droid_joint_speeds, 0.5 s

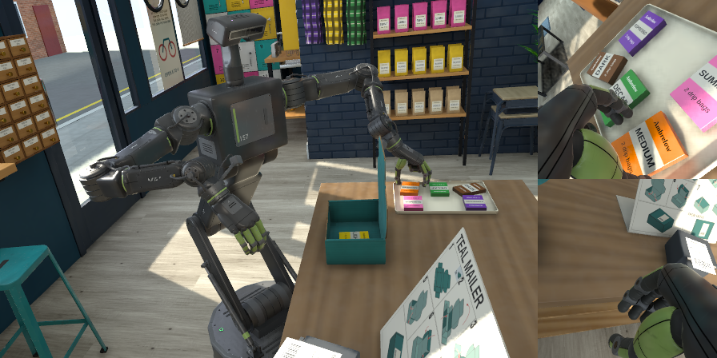R joints 45 75 -44 119 70 -60 39, 455 -290 957, -3 21 -98, 99 10 -1, 26, tips 15 27 125, 21 67 126, 4 67 126, -12 67 121, -27 70 109. L joints 97 78 -123 120 36 -63 93, 426 401 856, 0 1 -100, -86 -52 0, 69, tips 15 -5 125, 24 -89 125, 7 -89 126, -10 -40 67, -21 -39 60. Torso joints 414. Base. Camera 1247 -779 1523, -75 53 -40, 61 78 -12

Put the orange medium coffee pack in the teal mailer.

[0.00, 0.00, 0.00, 0.00, 0.00, 0.00, 0.00, 0.74, 0.000, 0.000, 0.000, 0.000, 0.000, 0.000, 0.000, 0.000, 0.000, 0.000, 0.000, 0.000, 0.000, 0.000, 0.000, -0.09, -0.05, -0.02, -0.05, -0.09, 0.06, 0.09, 0.27, 0.000, 0.000, 0.000, 0.000, 0.000, 0.000, 0.000, 0.000, 0.000, 0.000, 0.000, 0.000, 0.000, 0.000, 0.000, 0.000, 0.000, 0.000, 0.000]
